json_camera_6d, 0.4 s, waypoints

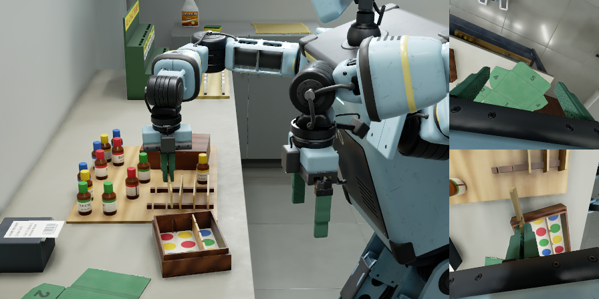R -133 63 1530, 0 93 37, 99 -5 14, 3. L 136 101 1047, 0 93 37, 18 36 -92, 110. Base. Camera 761, 0 -93 -37
{"right": {"position": [-0.133, 0.063, 1.530], "rotation": [-0.147, -0.362, 0.921, 0.989, -0.054, 0.136], "gripper": 0.003}, "left": {"position": [0.136, 0.101, 1.047], "rotation": [0.983, -0.066, 0.169, 0.182, 0.360, -0.915], "gripper": 0.110}, "base": [0.000, 0.000, 0.000]}

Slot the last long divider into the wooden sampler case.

{"right": {"position": [-0.108, 0.121, 1.465], "rotation": [-0.203, -0.354, 0.913, 0.979, -0.076, 0.188], "gripper": 0.000}, "left": {"position": [0.136, 0.101, 1.047], "rotation": [0.983, -0.065, 0.170, 0.182, 0.361, -0.915], "gripper": 0.110}, "base": [0.000, 0.000, 0.000]}
